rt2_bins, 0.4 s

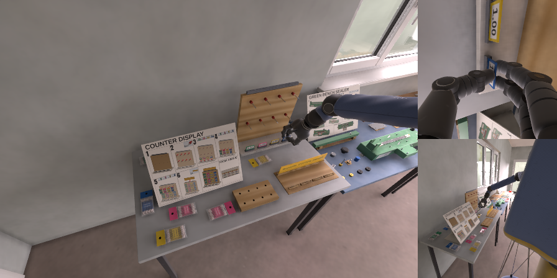R 873 -529 833, 41 8 -91, 88 21 42, 0, tips 0 1 171, 15 20 180, -15 20 181. Base. Camera 138 -15 1598, 71 -5 -70, -8 -100 0

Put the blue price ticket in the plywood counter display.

0 128 128 128 128 128 128 239 128 117 133 128 135 129 128 134 128 128 128 128
